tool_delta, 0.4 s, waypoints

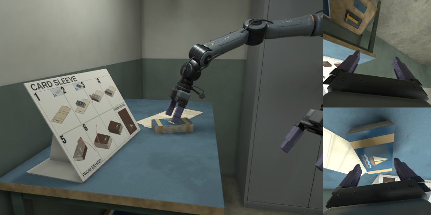R 45 299 973, -37 93 -6, 21 2 -98, 94. L 362 271 544, -61 77 -21, 32 0 -95, 94. Base. Camera 359, 0 26 97, 100 0 0

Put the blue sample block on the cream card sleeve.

R503506504508500496500 L500500500 B500500500
